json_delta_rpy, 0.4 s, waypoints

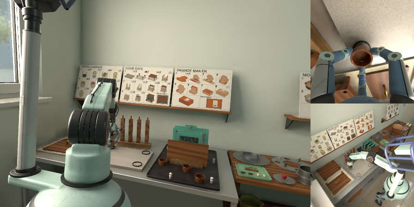R 605 259 62, 0 -1 -100, -71 71 -1, 47, tips 0 -33 146, 27 15 146, -27 15 146. Base. Camera -548 -367 533, 96 26 -14, 27 -96 5

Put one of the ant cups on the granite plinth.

{"arm": {"position": {"x": 0.0, "y": -0.3, "z": -2.9}, "rotation": {"roll": 0.1, "pitch": -0.2, "yaw": 0.0}, "grip": 0.23, "thumb": {"thumb_x": 0.0, "thumb_y": 10.3, "thumb_z": -3.1}, "index": {"index_x": -13.7, "index_y": -7.6, "index_z": -5.1}, "middle": {"middle_x": 13.7, "middle_y": -7.6, "middle_z": -5.3}}}
